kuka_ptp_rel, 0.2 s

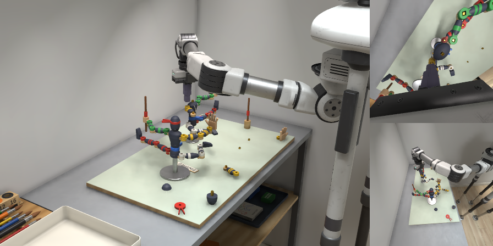R joints -38 100 88 81 80 93 -13, 827 -27 217, -1 0 -100, -49 -87 0, 0. Torso joints 673. Base. Camera -318 1373 866, 59 -71 -38, -77 -64 1

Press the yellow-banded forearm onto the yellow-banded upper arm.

PTP_REL {A1 0.27, A2 0.48, A3 -0.33, A4 -0.58, A5 -0.39, A6 0.52, A7 0.21}
GRIP(36.0)
